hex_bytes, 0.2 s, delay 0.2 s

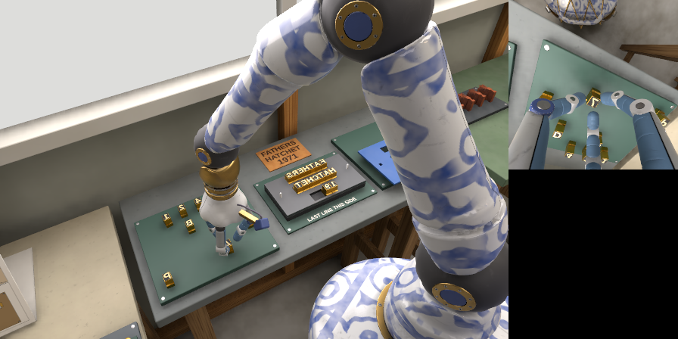R -97 628 444, -5 100 -2, -92 -5 -39, 26, tips 0 -21 146, 18 10 147, -18 10 146. Base. Camera 665, -4 69 72, 100 6 0

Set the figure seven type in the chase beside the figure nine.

7FD800806800800800D1C800800800800800800800800800800800800
